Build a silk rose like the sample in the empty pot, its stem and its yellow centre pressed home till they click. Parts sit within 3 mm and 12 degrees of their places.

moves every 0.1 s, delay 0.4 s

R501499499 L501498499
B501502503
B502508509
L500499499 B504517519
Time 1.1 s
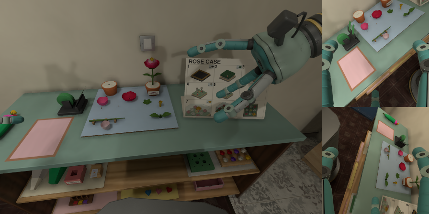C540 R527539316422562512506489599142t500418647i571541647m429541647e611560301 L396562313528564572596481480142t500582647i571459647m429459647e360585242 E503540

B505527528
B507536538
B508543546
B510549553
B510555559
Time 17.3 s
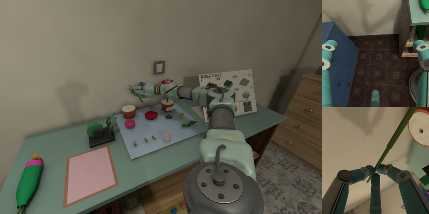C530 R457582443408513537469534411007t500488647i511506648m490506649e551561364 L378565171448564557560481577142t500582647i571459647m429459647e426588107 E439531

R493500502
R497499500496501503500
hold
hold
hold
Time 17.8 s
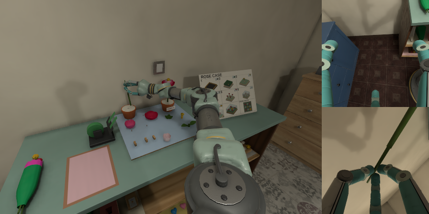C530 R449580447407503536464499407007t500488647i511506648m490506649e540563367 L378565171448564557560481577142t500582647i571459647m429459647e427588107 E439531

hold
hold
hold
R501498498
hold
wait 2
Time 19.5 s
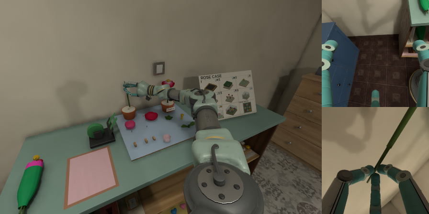C530 R448583447407503536464497407007t500488647i511506648m490506649e538565367 L378565171448564557560481577142t500582647i571459647m429459647e426588107 E439531

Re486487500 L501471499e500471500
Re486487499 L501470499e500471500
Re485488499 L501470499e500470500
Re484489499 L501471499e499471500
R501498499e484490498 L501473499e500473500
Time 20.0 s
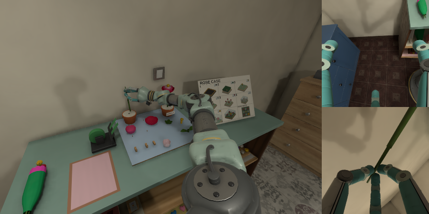C530 R448593447407503536464497407007t500488647i511506648m490506649e535569367 L378565171448564557560481577142t500582647i571459647m429459647e426587107 E439531

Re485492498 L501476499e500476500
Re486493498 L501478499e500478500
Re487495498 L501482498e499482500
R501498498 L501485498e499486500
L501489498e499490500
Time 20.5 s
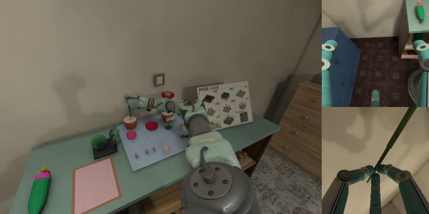C530 R448604447407503536464497407007t500488647i511506648m490506649e530576366 L378566171448564556560481577142t500582647i571459647m429459647e427588107 E439531

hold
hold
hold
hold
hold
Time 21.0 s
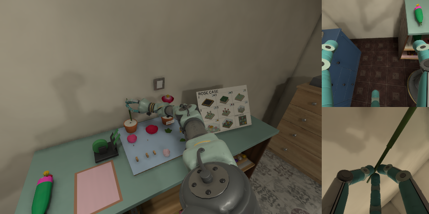C530 R448610447407503536464497407007t500488647i511506648m490506649e528580365 L379566171448564557560481577142t500582647i571459647m429459647e427588107 E439531

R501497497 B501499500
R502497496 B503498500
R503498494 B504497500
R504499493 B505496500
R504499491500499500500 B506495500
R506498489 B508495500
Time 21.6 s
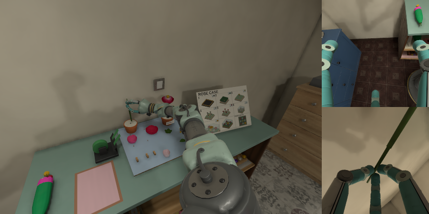C530 R448610447407503536464497407007t500488647i511506648m490506649e528580366 L378566171448564557560481577142t500582647i571459647m429459647e426589108 E439531

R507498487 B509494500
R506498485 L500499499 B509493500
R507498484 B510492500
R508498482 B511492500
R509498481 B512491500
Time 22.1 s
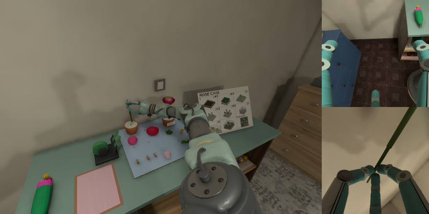C530 R450610443407503536464497407007t500488647i511506648m490506649e534578365 L378565171448564557560481577142t500582647i571459647m429459647e426588108 E439531

R508498480 B512491500
R509498479 B513491500
R509498479 L501499499 B514490500
R509498478 B514490500
R509498478 B514490499
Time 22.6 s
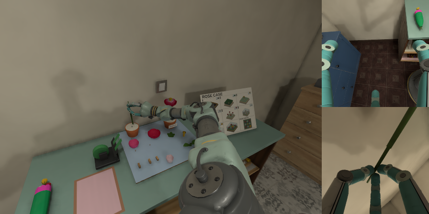C530 R453610437407503536464497407007t500488647i511506648m490506649e543575364 L378566171448564557560481577142t500582647i571459647m429459647e426588108 E439531

R510498478 B514490499
R510498477 B514489500
R510498478 B513490500
R510498478 B513490500
R510498478 B513490500
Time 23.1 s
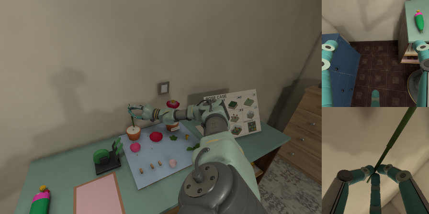C530 R456610429407503536464497407007t500488647i511506648m490506649e551572363 L378566171448564557560481577142t500582647i571459647m429459647e426588107 E439531

R509498479 B513491500
R508499481 B512492500
R508499482 B511492500
R507498482 B510492500
R507498484 B509493500
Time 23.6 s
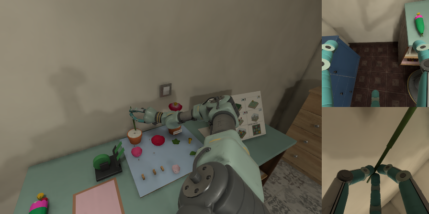C530 R459610421407503536464497407007t500488647i511506648m490506649e557567361 L378565171448564557560481577142t500582647i571459647m429459647e426588107 E439531

R507498486 B508494500
R506498487 B507495500
R505498488 B506496500
R504498490 B505496500
R503498492 B504497500
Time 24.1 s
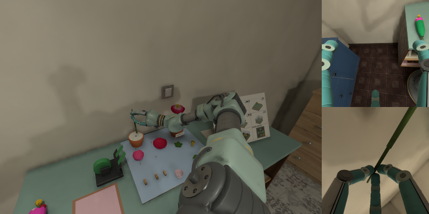C530 R462610415407503536464497407007t500488647i511506648m490506649e561564360 L378565171448564556560481577142t500582647i571459647m429459647e426588107 E439531

hold
R502499496
R501498497
hold
hold
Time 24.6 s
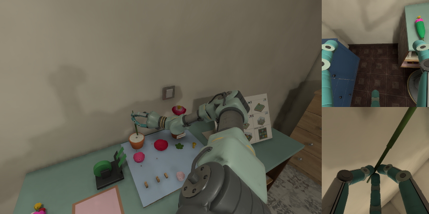C530 R464610411407503536464497407007t500488647i511506648m490506649e562562359 L378565171448564556560481577142t500582647i571459647m429459647e426588107 E439531

hold
hold
hold
hold
hold
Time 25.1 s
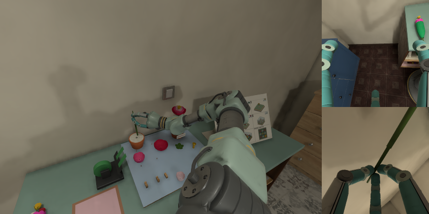C530 R463610411407503536464497407007t500488647i511506648m490506649e562562359 L378566171448564557560481577142t500582647i571459647m429459647e426588108 E439531

R502501497500500503500
R503505496500500505500
R503508495499500505500
R503509496499500504500
R502508498500500503500
R501508498
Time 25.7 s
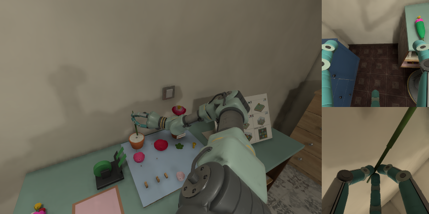C530 R464611411407501536464496407007t500488647i511506648m490506649e562563359 L378565171448564557560481577142t500582647i571459647m429459647e426588108 E439531

R500509499
R500510499
R501513499
R501515499
R501516499
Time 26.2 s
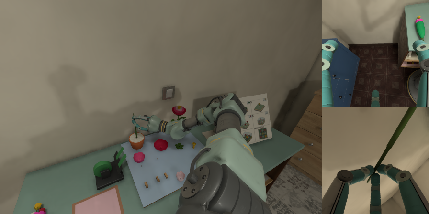C530 R464614410407497535465494407007t500488647i511506648m490506649e560566360 L378565171448564557560481577142t500582647i571459647m429459647e426588108 E439531

R501515499
R501510499
hold
hold
hold
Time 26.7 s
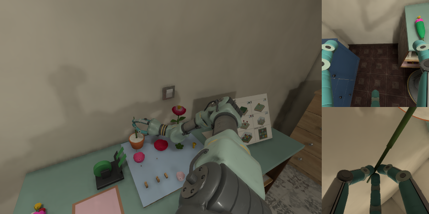C530 R464620410407497535465494407007t500488647i511506648m490506649e558570360 L378565171448564557560481577142t500582647i571459647m429459647e426588108 E439531

hold
Rt500503498i499498499m501499499
Rt500499500i499500500m501500500
Rt500498500i501501500m498501500
Rt500497500i503501500m497501500
Rt500497500i504502500m496502500
Rt500493499i507504499m492504499
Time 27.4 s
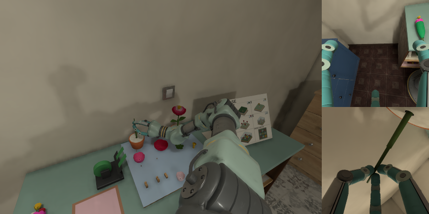C530 R464622410407497535465494407008t500488647i511506649m491506648e557571360 L378565171448564557560481577142t500582647i571459647m429459647e426588108 E439531

Rt500492500i508504499m491505499
Rt500494500i505503499m493503499
Rt500498500m497501499
hold
R506499497i500500499
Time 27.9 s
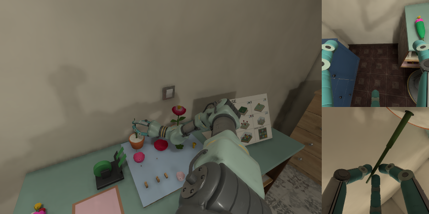C530 R464622410407497535465494407019t500482647i516509648m485509648e557571360 L378565171448564557560481577142t500582647i571459647m429459647e426588108 E439531

R516499493
R521498489498500495500
R519494485495500487500
R511490484491500478500
R503487484488500470500
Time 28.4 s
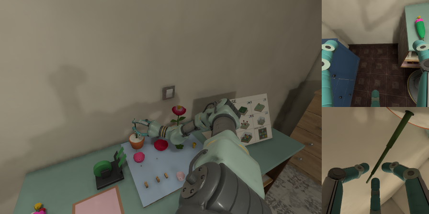C530 R465622410407497536465494407028t500478647i519511647m481511647e558571360 L378566171448564557560481577142t500582647i571459647m429459647e426588108 E439531

R497486486487500466500e518455490
R494487487487499465500e509461493 Le500499500
R493488489487499465500
R493489491487499467500
R493489492488499469500
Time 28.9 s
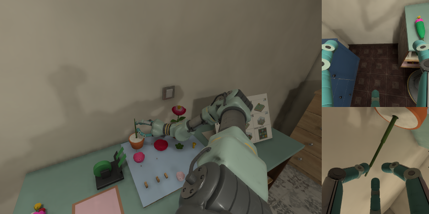C530 R469621405409522535463494407028t500478647i519511646m481511647e566556357 L378565171448564557560481577142t500582647i571459647m429459647e426588108 E439531

R494490493489499471500
R494491493489499472500
R496490496490499473500
R496491497490500474500
R497490498491500474500e460545516
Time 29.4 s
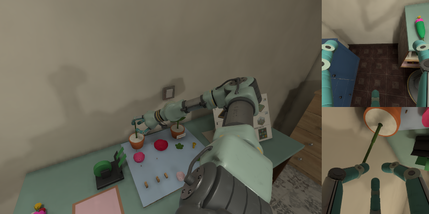C530 R467618402428564527461495408028t500478647i519511646m481511647e565550357 L378566171448564557560481577142t500582647i571459647m429459647e426588108 E439531

R496491498491500474500e448542517
R494488500490499472500e436529518
R492487501489499469500e424515518
R490481507490499469500
R489473518492499471500
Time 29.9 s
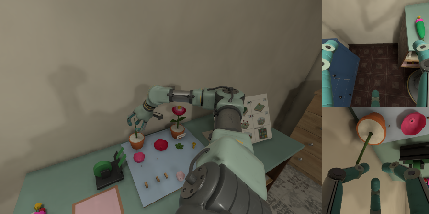C530 R465615400455588516459496409028t500478647i519511646m481511647e554565362 L378566171448564557560481577142t500582647i571459647m429459647e426588108 E439531

R491470528494499478500
R496477533496499486500
R501487528
R504495518
hold
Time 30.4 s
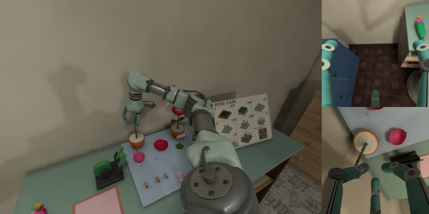C530 R462610403491600502458498409028t500478647i519511646m481511647e525567368 L378566171448564556560481577142t500582647i571459647m429459647e427588107 E439531

hold
hold
hold
Rt500504500i497499500m503498500
Rt500505500i496498500m504498500
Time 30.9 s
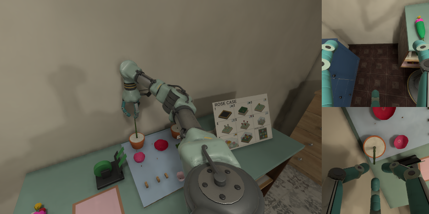C530 R462606411500600499459499409028t500478647i519511646m481511647e515564368 L379565171448564557560481577142t500582647i571459647m429459647e427588107 E439531

Rt500505500m504498500
Rt500505500i496497500m504497500
Rt500505500i496498500m504497500
Rt500505500i496498500m504497500
Rt500505500i496498500m505498500
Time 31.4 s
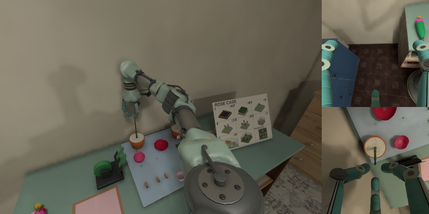C530 R462606412500600500459499409021t500482647i517510646m484510647e515564368 L379566171448564557560481577142t500582647i571459647m429459647e427588107 E439531

Rt500505500i496497500m505498500
Rt500505500i496497500m505498500
Rt500505500i496497500m505497500
R501499499t500504500i495497500m505497500
R502504500i495497500
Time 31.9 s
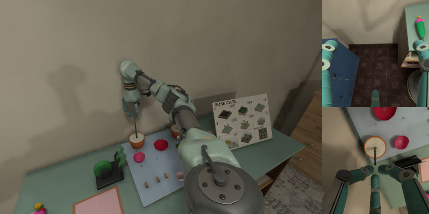C530 R462606412500600500459499409008t500489647i511507647m489506647e515564368 L379566171448564557560481577142t500582647i571459647m429459647e427588107 E439531

R503510500t500504498i496498498m504497497
R503513500t500506497i494497496m507496496
R502512499
R502510499t500506497m507495496
R502508499
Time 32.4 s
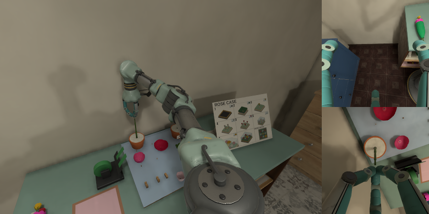C530 R462606412500600500459499409000t500493648i507504648m493504648e515565368 L379566171448564557560481577142t500582647i571459647m429459647e427588107 E439531

R501506499501500500500
R501506499t500508497i492496496m510494495
R501508499
R501510500t500506497i494496497
hold
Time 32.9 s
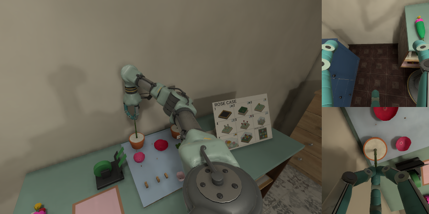C530 R463611412500600500459500409000t500496646i505503646m495503647e516567368 L379566171448564557560481577142t500582647i571459647m429459647e427588107 E439531

hold
hold
R502499500
R504488500500501499500
R518482497503507501500
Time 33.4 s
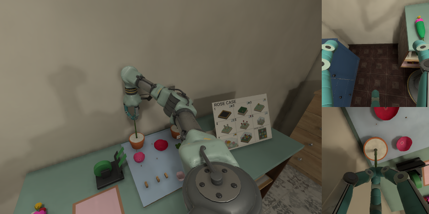C530 R462611412499600501459500409000t500496647i505503645m497503647e516568369 L378566172448564557560480577142t500582647i571459647m429459647e426588108 E439531

R535479492508515504500
R552487486514524507500i492496496m508494495
R561500481519530510500i491495495m509493494
R563511480521534512500t500509495i490495494m510493493
R561518480521536514500t500510495i489494494m511492493
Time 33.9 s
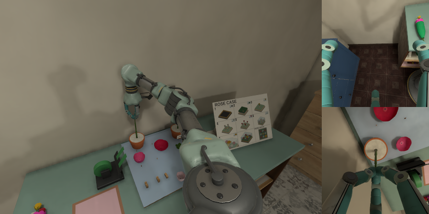C530 R467608411499600504454503411000t500495647i506503647m496504648e523566368 L379566171448564556560481577142t500582647i571459647m429459647e427588107 E439531

R557521481520538515500t500511494i488494492m512491491
R555523482517539516500t500512494i487493492m513491491
R554524482514540517500t500507497i492496496m508494495
R555524482510541518500t500505498i495498498m505496497
R556525483505542518500t500504498i496498498m504496497e533473475
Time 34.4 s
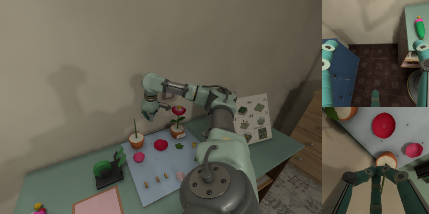C530 R489611406493594533418513444000t500494647i507503647m495504648e559558361 L378565171448564557560481577142t500582647i571459647m429459647e426588108 E439531

R557526484500543518500t500504497i496499498m504497497
R556527485495544517500
R556527486491544515500t500505497i495498497m506496496
R555527487486543514500
R555528488483542513500
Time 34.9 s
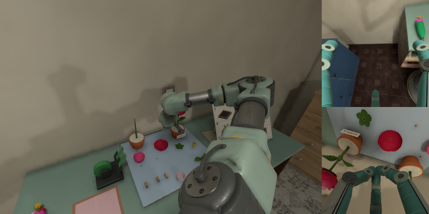C530 R511621401495587549400497496000t500493648i507504647m494505648e576545350 L378566171448564557560481577142t500582647i571459647m429459647e426588108 E439531

R555529488479541512500e510493490
R556530488477540510500e507497493
R557532488476538509500e504502497
R556535488476535508500e501507501
R548534489481529506500m505496497
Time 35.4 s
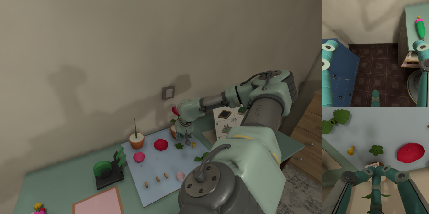C530 R532633395503594533417484553000t500493647i507504647m494505647e581540345 L378565172448564557560481577142t500582647i571459647m429459647e426588108 E439531

R536530491487522505500
R522521494493513503500
hold
hold
R502500498
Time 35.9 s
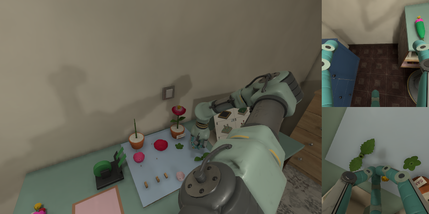C530 R552647390501600503450498586000t500493647i507504647m494505648e582542344 L378566171448564557560481577142t500582647i571459647m429459647e426588108 E439531

hold
hold
Rt500487498i500501500m498500499
hold
Rt500485499
Rt500482501
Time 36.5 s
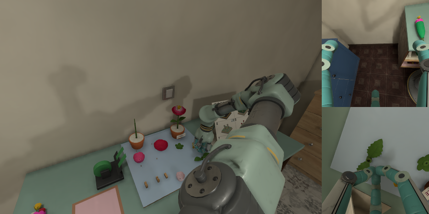C530 R555650389500600500455500589000t500493647i507504647m494505648e582543345 L378566172448564557560481577142t500582647i571459647m429459647e426588108 E439531

hold
Rt500492501i499499500m501499500
Rt500498500
hold
hold
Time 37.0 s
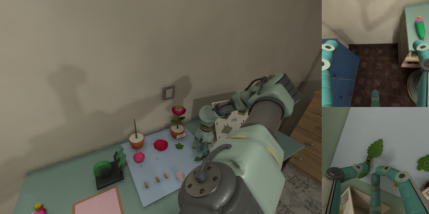C530 R555650389500600500455500589016t500470646i507505647m492505647e582543345 L378566172448564557560481577142t500582647i571459647m429459647e426588108 E439531

R502511498
R503522497
R504529496
R504527496
R503518497
R502509498500499500500
hold
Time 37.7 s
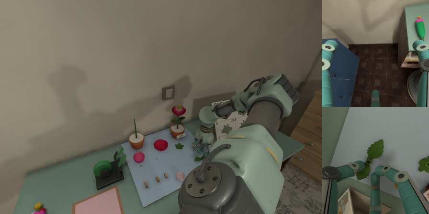C530 R555654389500600500455500589016t500468647i507504647m492504647e580545347 L378566172448564557560481577142t500582647i571459647m429459647e426588108 E439531

hold
hold
hold
Rt500502501i498499498m503499498
hold
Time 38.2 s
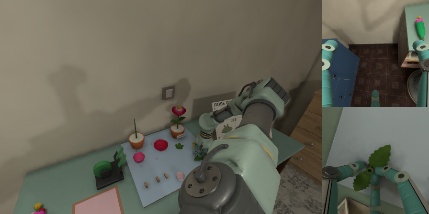C530 R556660388500600500454500589016t500468647i507504647m492504647e579547348 L378566171448564557560481577142t500582647i571459647m429459647e426588108 E439531

Rt500502501
Rt500502501i497499498m503499498
Rt500502501
Rt500502501m503499498
Rt500503500
Rt500504500
Rt500504500
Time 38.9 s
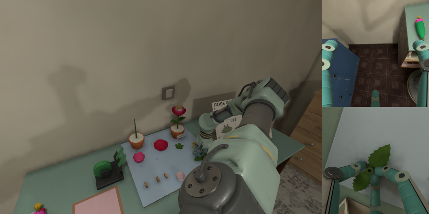C530 R556660388500600500454500589012t500472648i507503646m494503645e579547348 L378566171448564557560481577142t500582647i571459647m429459647e426588108 E439531

Rt500504500
Rt500505499
Rt500506499
Rt500507498
Rt500508497
Rt500508497
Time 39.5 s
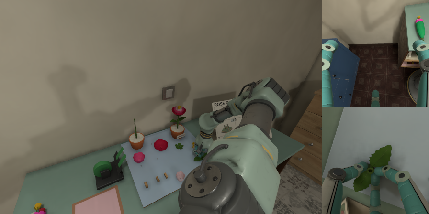C530 R556660388500600500454500589010t500475649i506503646m494503645e579547348 L378566172448564557560481577142t500582647i571459647m429459647e426588108 E439531

Rt500508497
Rt500508497
R500500500t500508497
hold
hold
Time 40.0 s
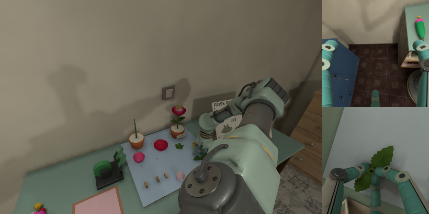C530 R556660388500600500454500589009t500478648i506504646m494505646e579547348 L378566172448564557560481577142t500582647i571459647m429459647e426588108 E439531

R500496500
R500490500
R499481501
R495473501501500500500t500508497
R480466504506500498500
R463463508512500497500e502485495
